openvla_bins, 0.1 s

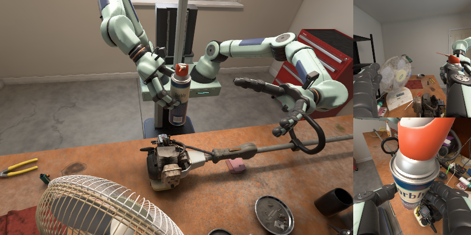R 5 -75 659, 67 69 26, -39 64 -67, 58, tips 0 -42 176, 15 39 178, -15 40 178. L 217 -40 490, -92 10 -37, -33 -69 64, 152, tips 0 92 176, 15 -91 178, -15 -91 178. Camera 756, 8 -70 -71

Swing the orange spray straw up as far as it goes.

108 130 123 129 137 137 74 128 128 128 128 128 128 128 128 128 131 129 129 128 128 128 255 128 128 128 128 128 128 128 128 128
